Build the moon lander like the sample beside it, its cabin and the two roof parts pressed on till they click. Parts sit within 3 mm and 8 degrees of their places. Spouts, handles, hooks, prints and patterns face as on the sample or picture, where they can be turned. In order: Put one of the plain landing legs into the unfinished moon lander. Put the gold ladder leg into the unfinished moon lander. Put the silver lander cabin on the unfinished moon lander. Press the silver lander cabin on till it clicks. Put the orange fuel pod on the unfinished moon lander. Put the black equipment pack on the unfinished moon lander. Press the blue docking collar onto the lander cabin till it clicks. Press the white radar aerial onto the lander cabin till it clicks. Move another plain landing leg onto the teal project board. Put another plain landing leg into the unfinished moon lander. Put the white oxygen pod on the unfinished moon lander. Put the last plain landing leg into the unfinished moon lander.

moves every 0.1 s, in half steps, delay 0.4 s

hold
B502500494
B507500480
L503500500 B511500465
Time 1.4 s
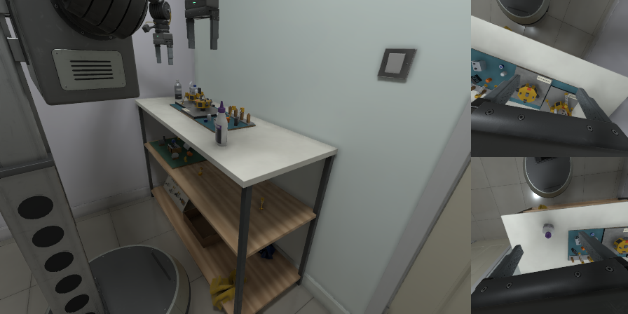C526 R473503443500600500433500574110e484402384 L414521542500600500433500574110e354438536

R507502498 B513500461
B510500471
R501500499
hold
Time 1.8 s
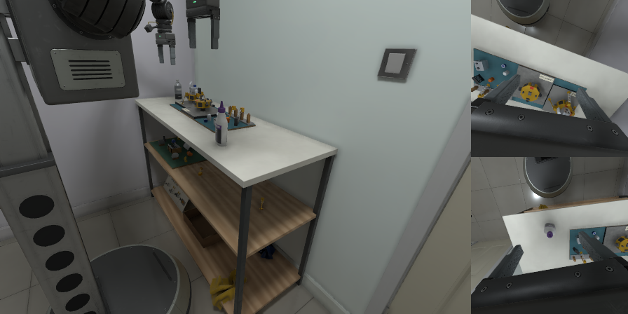C526 R476502441500600500437500577110e485402381 L422520542501600500436500577110e363438539

L487498499
hold
hold
hold
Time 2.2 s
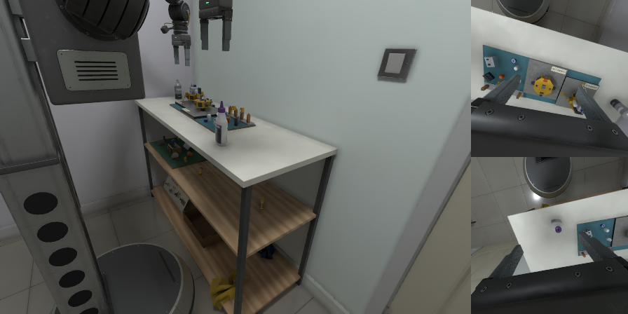C526 R482503438500600500441500581110e487402378 L434521542500600500441500581110e373438542

hold
hold
hold
hold
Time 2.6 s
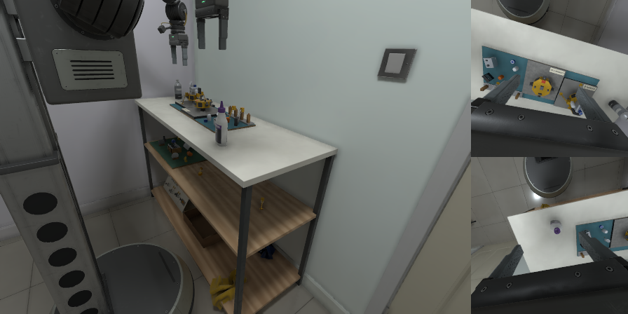C526 R482503438500600500441500580110e487402378 L433521542500600500440500580110e372439542

L513508498500500500460
L531520496500498500460
L563542493499498501460
L592560489499496501460
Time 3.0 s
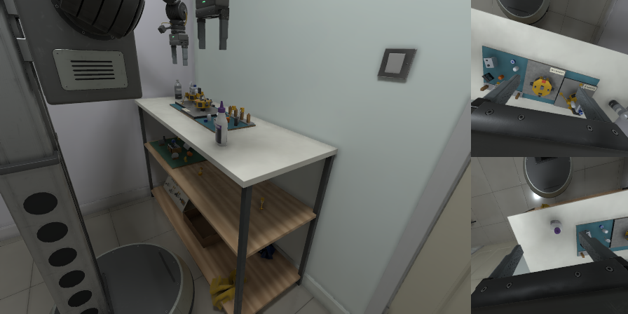C526 R481502438500600500441500580110e487402378 L432521542500600500440500580110e372438542

L615574486499496501460
L625576485499494499468
L628576485499494499500e627562480
L625574485499494499500
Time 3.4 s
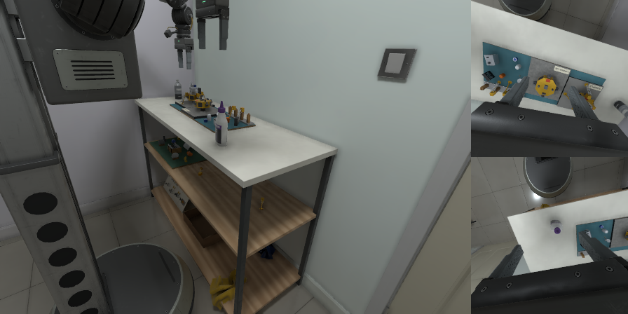C526 R481502438500600500441500580110e487402378 L444528541499600499439500579063e385442542

L622574485
L625574485501496499500
L621574486500494500500e622586432
L611570485
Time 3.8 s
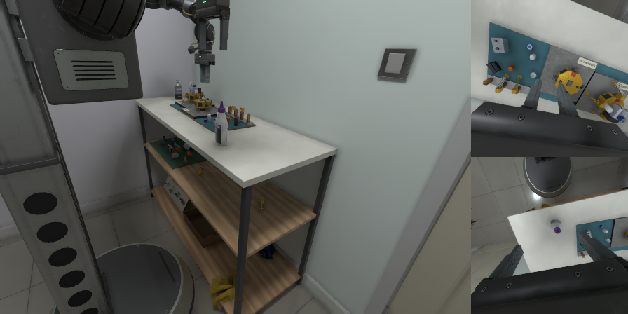C526 R481503438500600500441500580110e487402378 L469544538499600498436501577031e412453538

L579552491499496499500
L548532495
L518512501
hold
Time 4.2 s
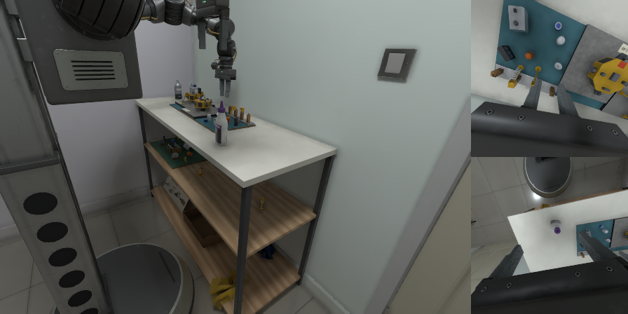C526 R481503438500600500441500580110e487402378 L493559535498600497434501575031e436469524

L500498503501500499500
hold
hold
hold
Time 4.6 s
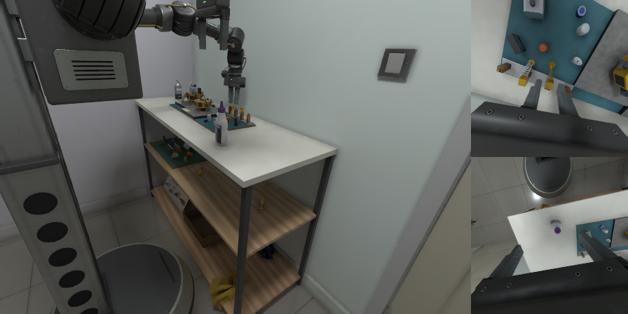C526 R481502438500600500441500580110e487402378 L499563534499600496433502574031e443475518

L500504500
L497510500
L499524499
L500532500
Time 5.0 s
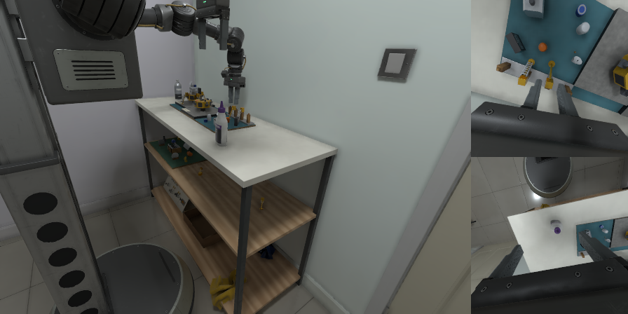C526 R481503438500600500441500580110e487402378 L499563534499600497433502574031e443475518

L500528500e504528501
L500518500500500500478
hold
L499502499
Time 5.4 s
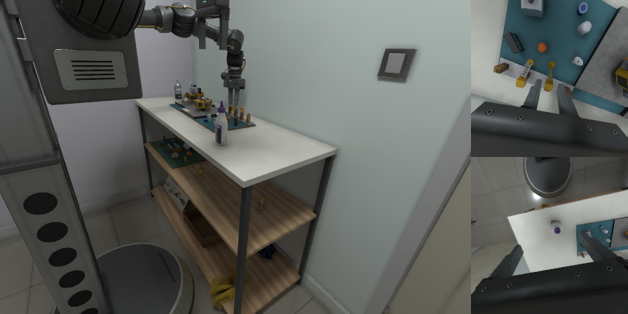C526 R481503438500600500441500580110e487402378 L499567534499600497433502574031e443478518

hold
hold
hold
L500496500500502500494
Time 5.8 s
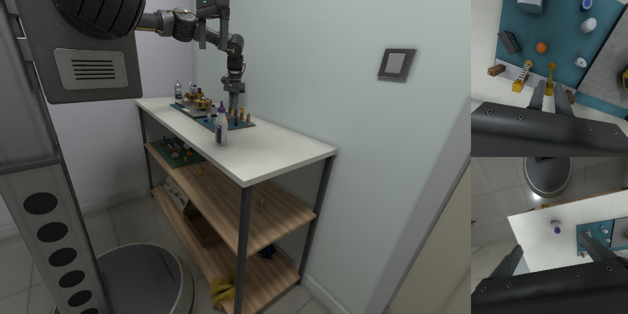C526 R481503438500600500441500580110e487402378 L499570534499600497433502574015e443480518

L497484503500510500500
L493464507499522499500
L482434516500548497500
L474414525500574497500
L470424530500590497500
L469450531500598497500
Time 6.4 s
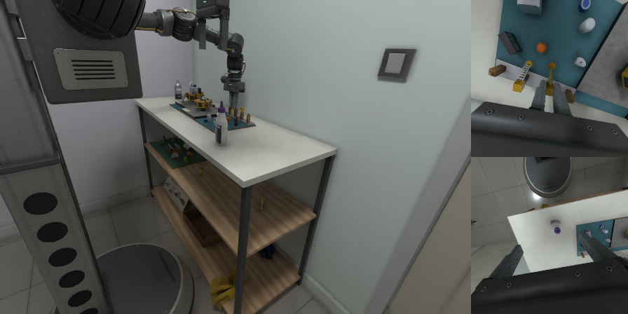C526 R481503438500600500441500580110e487402378 L499568534499600497437502577014e442478519

L467478533501600499500e471478522
L469494534501600499500e476500524
L469502534501602499500e476502524
L469500534500600497500e474496522
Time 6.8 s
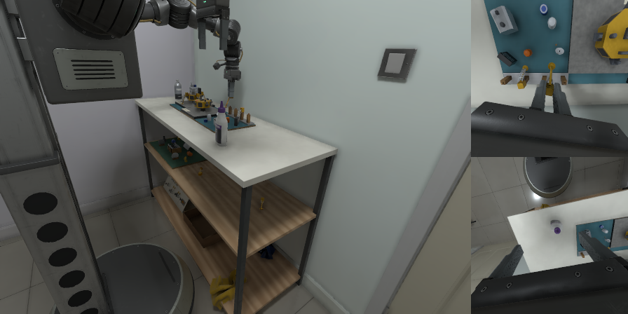C526 R481502438500600500441500580110e487402378 L494553539500600497484503599014e435464524

L469498534500600497500e474498522
L467498533501600499500e474500522
L469500531501600499500e475500521
L469502534501600499500e474498520
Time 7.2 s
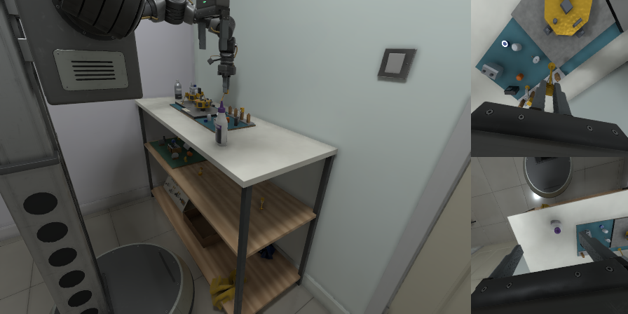C526 R481503438500600500441500580110e487402378 L488551546499600498552502585014e430463529

L469500534501602499500e475498518
L467498533501600499500e474502520
L467498533501600499500e474504520
L467504533500600500500e477504517
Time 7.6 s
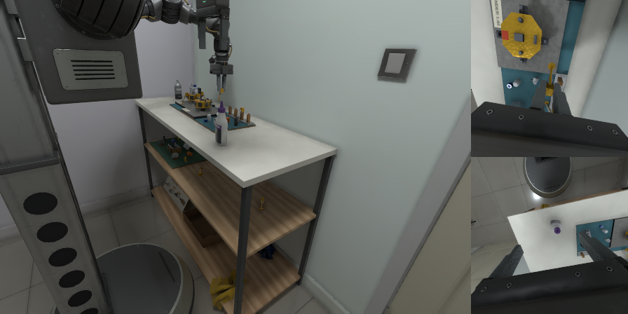C526 R481502438500600500441500580110e487402378 L481551553500600499595501530014e424463533

L470522532500598500500e479514516
L473542529500590500500e482534519
L480550522501564499500
L489544512501538499500
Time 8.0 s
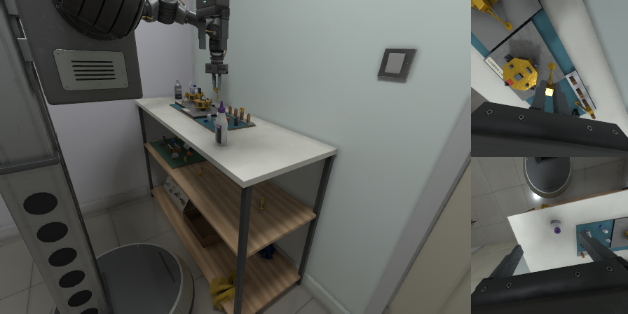C526 R481503438500600500441500580110e487402378 L474551560500600500592500461014e419464537

L496524504500518500500
L499508499500506500500
hold
hold
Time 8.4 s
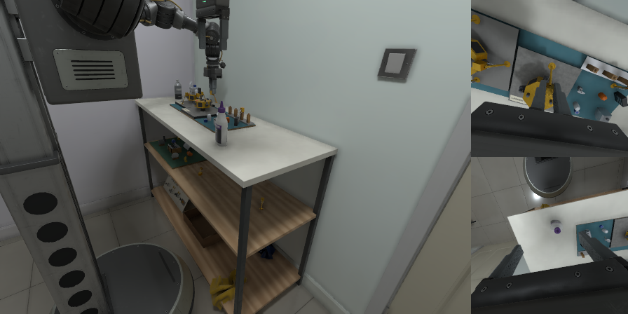C526 R481503438500600500441500580110e487402378 L470559565500600500559500419014e416469540

L500500500500500500500
hold
L500502500
L499506499
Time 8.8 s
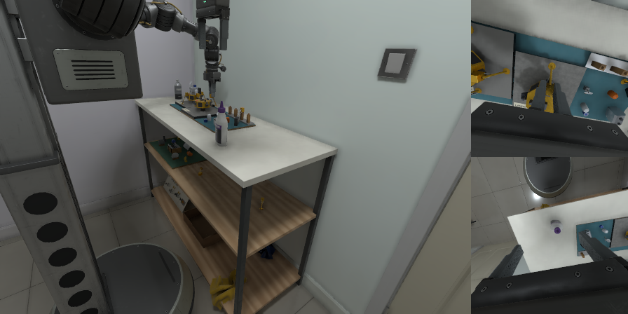C526 R481503438500600500441500580110e487402378 L469561565500600500555500416014e416470540

L497510497
L497510497
L500510500e501514501
L500510500e506520500
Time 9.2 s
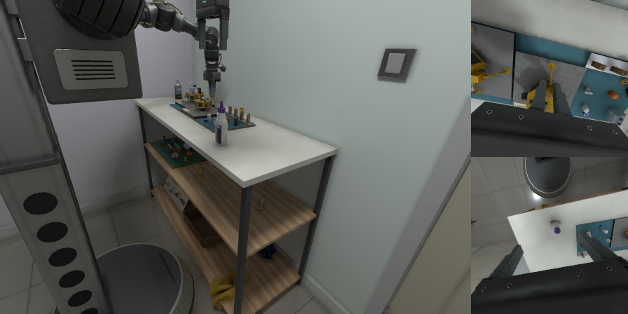C526 R481503438500600500441500580110e487402378 L469562566500600500555500416014e416470540

L500512500e501518501
L500514500500500500500
L500512500
L501512501
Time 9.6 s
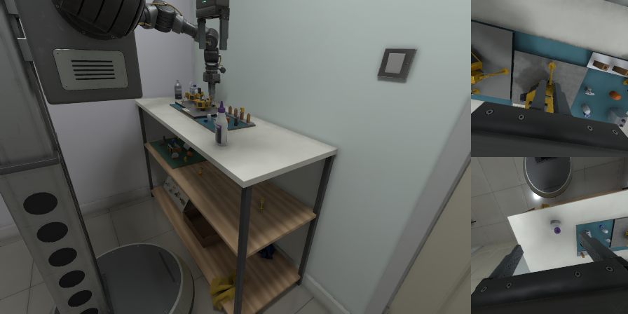C526 R481503438500600500441500580110e487402378 L469564565500600500555500417014e416473540

L501512501
hold
hold
hold
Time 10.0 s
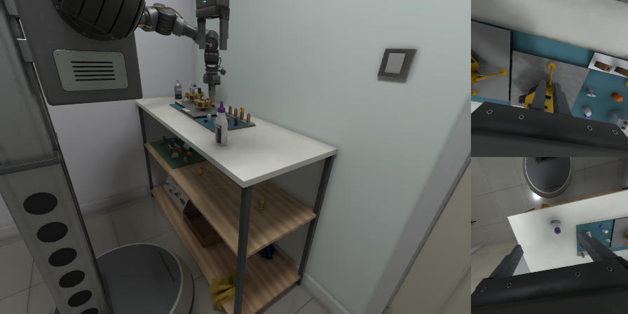C526 R481503438500600500441500580110e487402378 L469566565500600500555500417014e417475541

L501504501
L501502501500500500510
L501500501500500500509
hold
L500500500
L499498499
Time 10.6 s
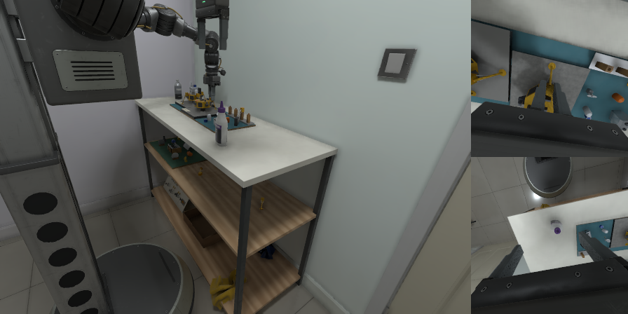C526 R481503438500600500441500580110e487402378 L469566565500600500555500417014e417475540

L499484499
L501468499
L504458496
L512460487500500500508
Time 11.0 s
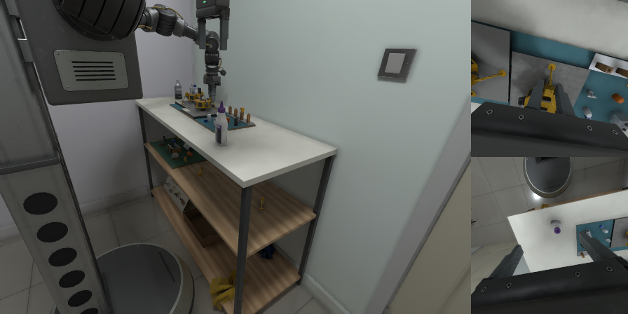C526 R481503438500600500441500580110e487402378 L469566565499600500555500417023e417475541

L537476463500498500500
L564490436500494500500
L584500414501494501500
L595500405503492500500
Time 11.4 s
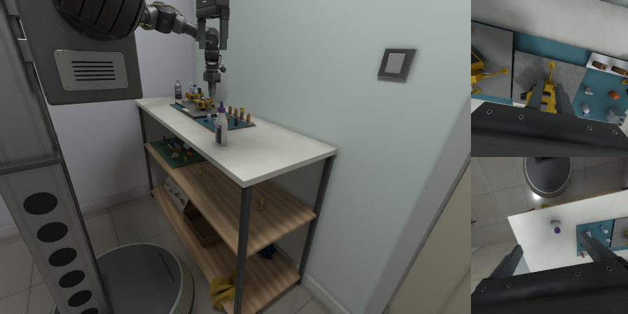C526 R481503438500600500441500580110e487402378 L469560565500600500555500417023e417470540

L599500401501492499500
L598502402501492499500
L593510404501492499500
L587520411501492499500
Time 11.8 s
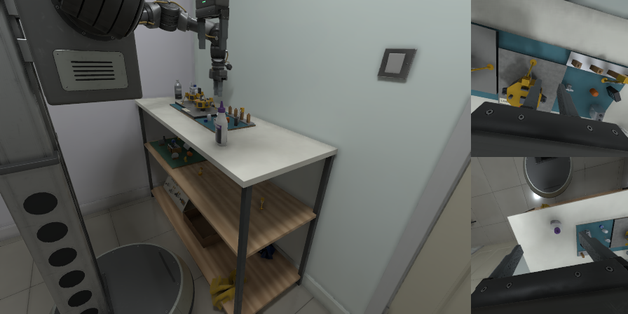C526 R481503438500600500441500580110e487402378 L483558551500600500558501418031e429471531

L562524438
L538522462
L515514487499498499500
hold
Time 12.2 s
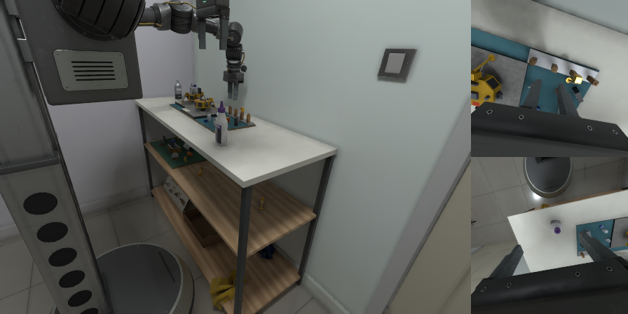C526 R481502438500600500441500580110e487402378 L503559532500600501563501422031e446476514

hold
hold
hold
L500506497
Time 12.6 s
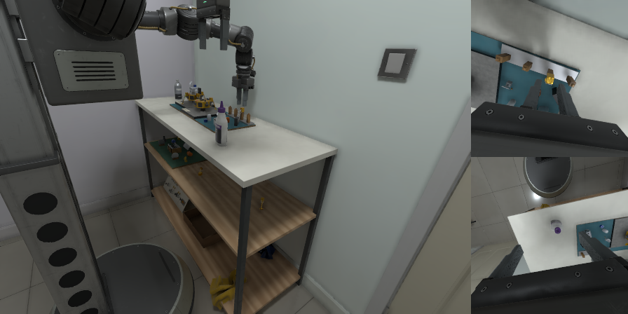C526 R481503438500600500441500580110e487402378 L510563524501600501564500424031e451480507

L499512499
L497526500
L497532500
L499530499
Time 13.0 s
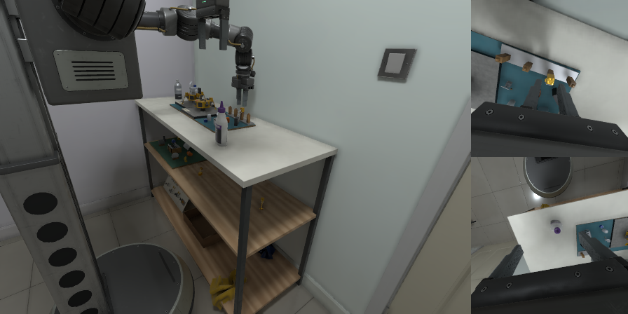C526 R481503438500600500441500580110e487402378 L510563525501600501564500424031e451480507

L501518499499500501478
L501508499
hold
hold
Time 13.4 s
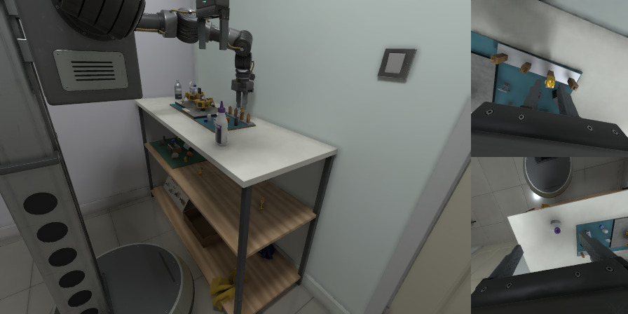C526 R481503438500600500441500580110e487402378 L509568524501600501564500423031e451483507

hold
hold
L500498500
L500484500501500499494
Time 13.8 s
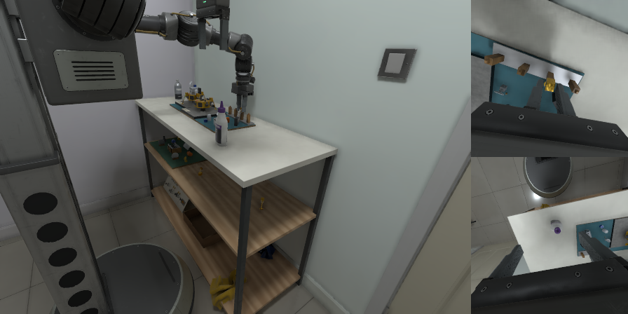C526 R481503438500600500441500580110e487402378 L509570524500600500564500424015e452485506

L496464502
L479432508500502500500
L454410518
L422406532500504500500e416404591
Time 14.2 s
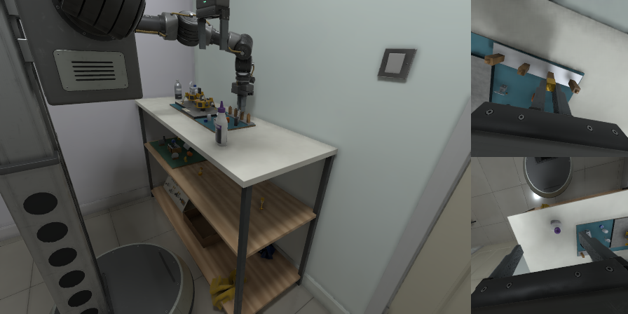C526 R481503438500600500441500580110e487402378 L509569524500600501564500423015e451484506

L393426543499506501500e391412601
L373456549499506501500
L372484551499506501500
L372498551499506501500
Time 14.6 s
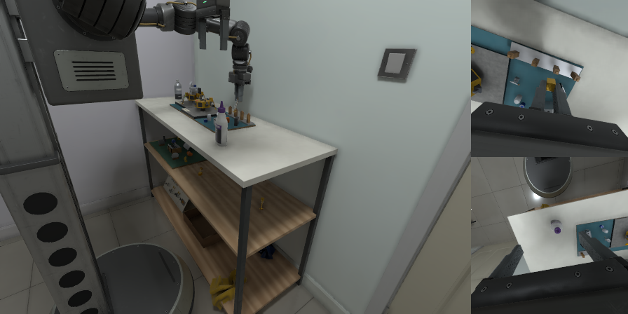C526 R482503438500600500441500580110e487402378 L502554527501600501563501422014e442469519

L372500551499508501500
L373500549499508501500
L376500546499506501500
L393502540499504501500e400496533
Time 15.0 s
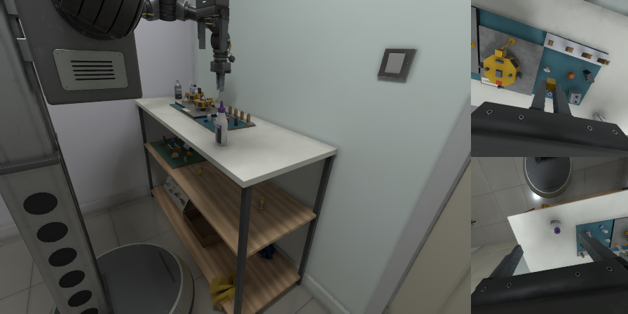C526 R481503438500600500441500580110e487402378 L476548538501600501559500420014e417461538

L418510530499504501500
L453538519
L482566508
L497568503501500501500
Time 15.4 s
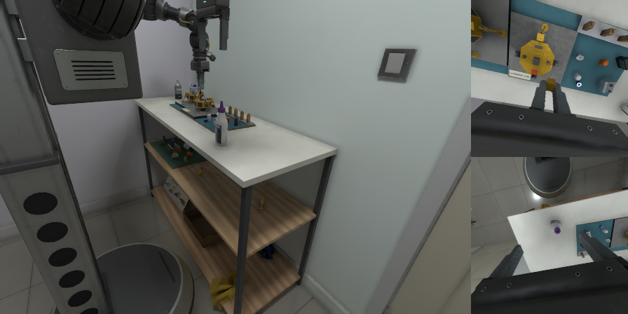C526 R481502438500600500441500580110e487402378 L451548547501600500556500417014e393461548

L501550501
L500524500
hold
hold
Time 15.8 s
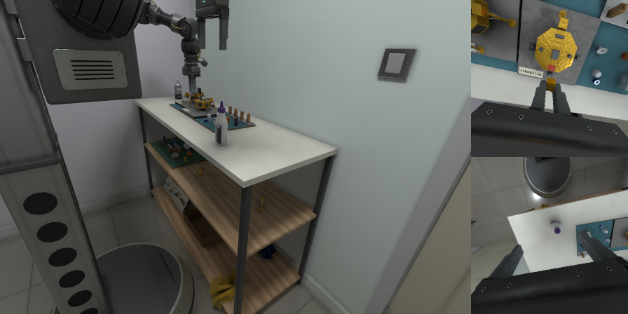C526 R481503438500600500441500580110e487402378 L445558550500600500555500416014e389467550

hold
hold
L500504500
L500508500499500501500
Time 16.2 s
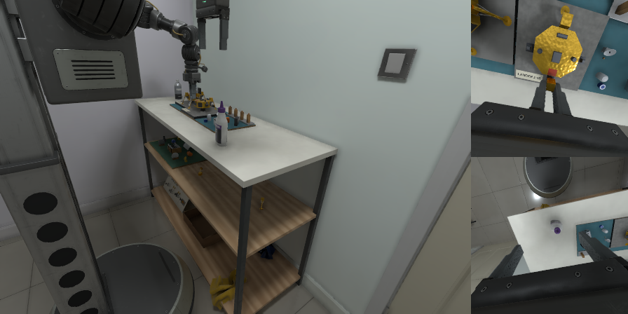C526 R481502438500600500441500580110e487402378 L445562550500600500555500416014e389468550

L500510500
L500510500
L500512500
L500512500
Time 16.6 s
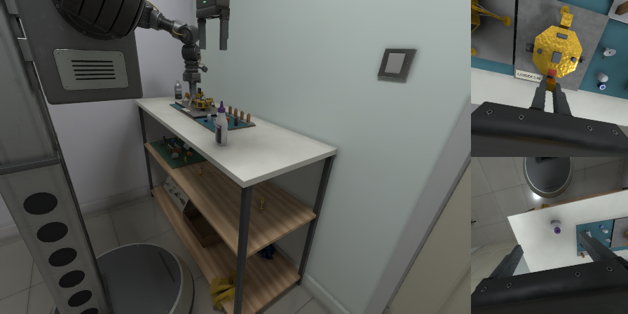C526 R481503438500600500441500580110e487402378 L445562550500600500555500416014e390469550

L500510500
L500512500
L500512500
L500514500
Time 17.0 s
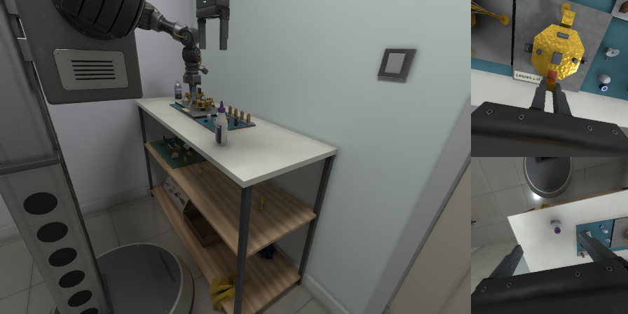C526 R481503438500600500441500580110e487402378 L445564550499600500555500416014e390470550

L500512500
hold
hold
hold
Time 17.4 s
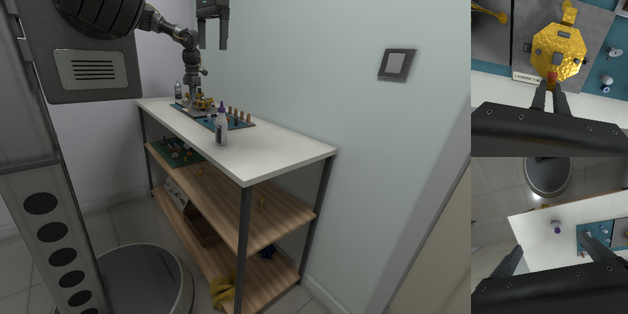C526 R481503438500600500441500580110e487402378 L445567550499600500555500416014e390472551

L500504500
L500502500499500501510
L500502500499500501509
L500502500500500500500
hold
L500498500
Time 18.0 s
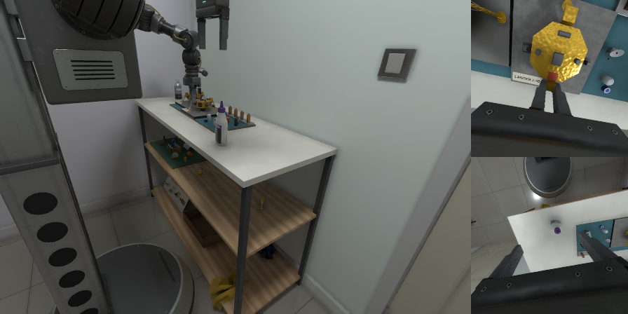C526 R481503438500600500441500580110e487402378 L445567550499600500555500416014e391472551

L500484500
L500470500
L501462499
L503464497500502500535
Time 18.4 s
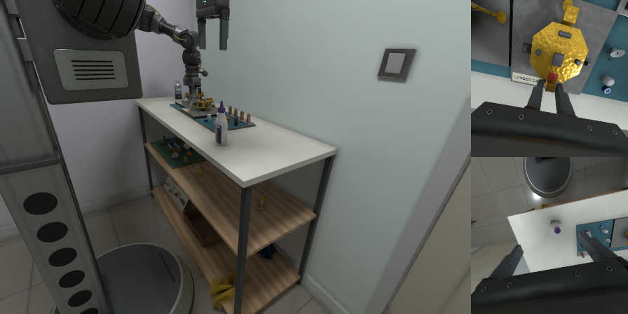C526 R481503438500600500441500580110e487402378 L445567550499600500555500416023e391472551

L513478482500512500500e515478492
L529492462500528500500
L552498431500550500500
L572500406500568500500
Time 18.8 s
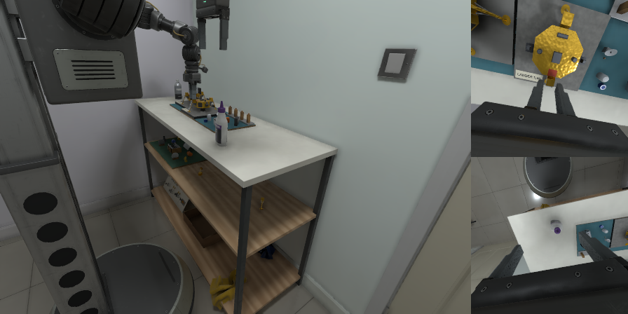C526 R481502438500600500441500580110e487402378 L445561550499600500554500416023e390468550

L582500393500578500500
L586500389500580500500
L586500389499582499500e605488442
L583502392499580499500e600486435
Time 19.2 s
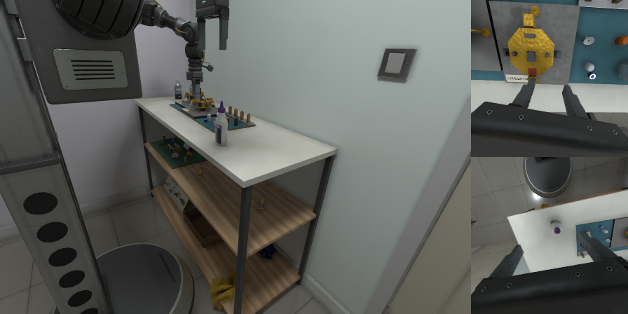C526 R481503438500600500441500580110e487402378 L455559537499600500526500403058e400465547

L580516395499578499500
L574532402500570500500
L555542428500552500500
L532540459500530500500
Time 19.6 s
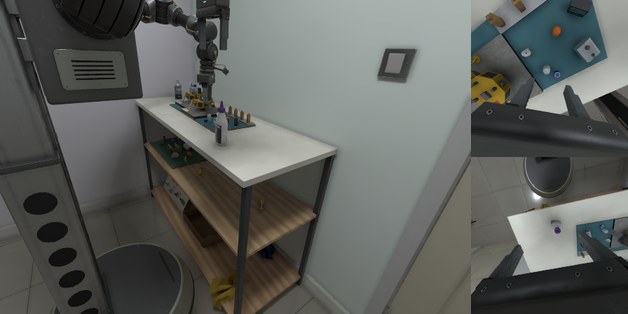C526 R481503438500600500441500580110e487402378 L472560515499600500469500405058e422463535

L512524487500512497500
hold
hold
hold
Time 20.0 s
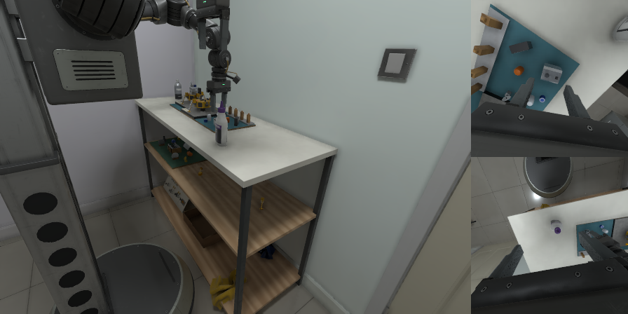C526 R482503438500600500441500580110e487402378 L484567500499600501436500424058e436467524

hold
hold
L500504500
L499510501
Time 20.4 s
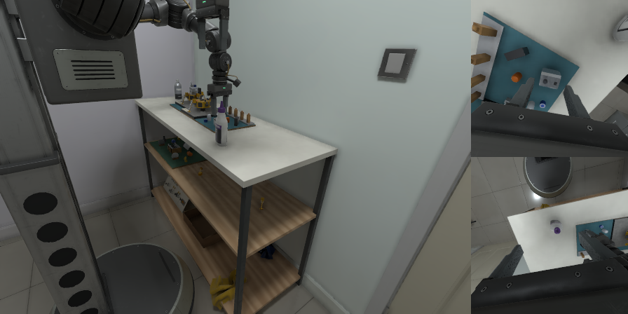C526 R481502438500600500441500580110e487402378 L484568499500600500434500425058e437468524

L497524500
L499532499
L499538499
L500536500
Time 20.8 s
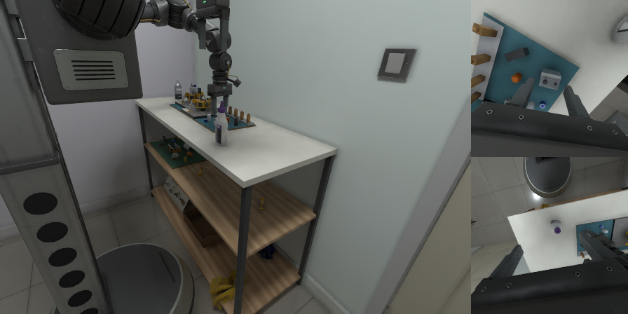C526 R481503438500600500441500580110e487402378 L484569499500600500434500424058e437469524

L500528500
L500518500
hold
hold
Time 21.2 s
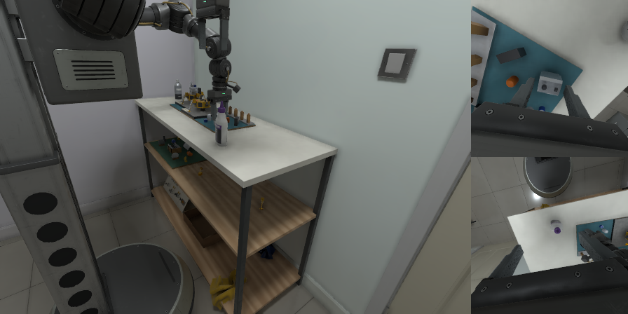C526 R481503438500600500441500580110e487402378 L484576499500600500434500424058e438474524

hold
L500500500500500500481
hold
hold
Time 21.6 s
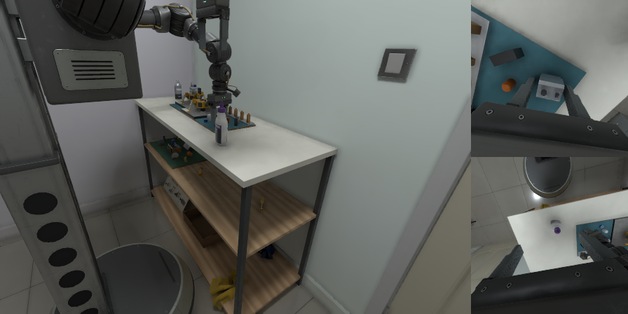C526 R481503438500600500441500580110e487402378 L484578499500600500434500424058e438476524

hold
hold
hold
L500486500500500500497
L497468503
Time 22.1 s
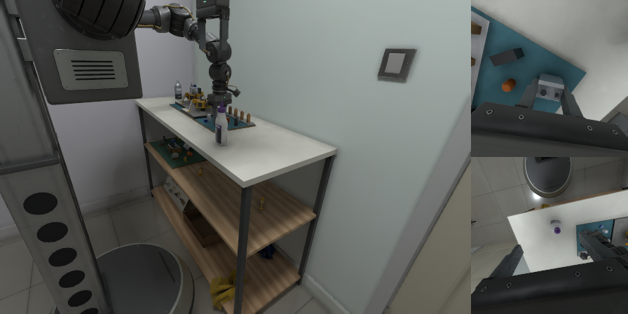C526 R481503438500600500441500580110e487402378 L484578499500600500434500424041e438476524

L491440519500502500500
L479418543500506500500
L464406578500510500500
L449408606499514501500e416424548
L442418623499516501500
L439436623500518500500
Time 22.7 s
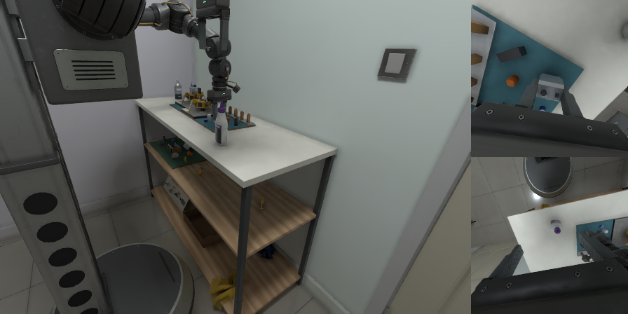C526 R482503438500600500441500580110e487402378 L483570502500600501434500425041e434468527

L440464624501518501500e418488545
L440490624501518501500e428512543
L443516619500516503500
L447532611500514500500e450538533
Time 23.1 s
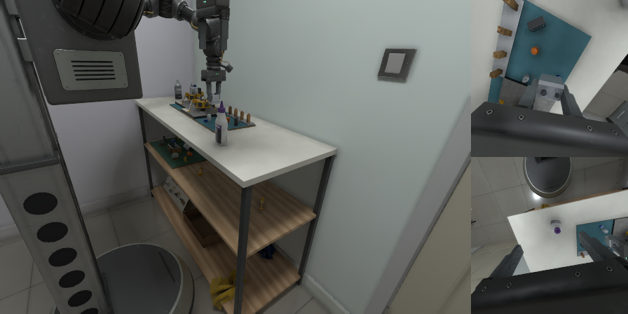C526 R481503438500600500441500580110e487402378 L473553523500600500426500432041e416455536

L462538579500512500500e470540524
L478534548e484532515
L492518517
hold
